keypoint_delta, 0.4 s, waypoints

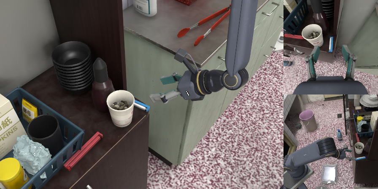R 52 609 572, -75 55 36, 43 0 90, 67. Camera 720, 0 74 67, 100 0 0

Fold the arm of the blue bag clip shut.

R507490497493499488505499512
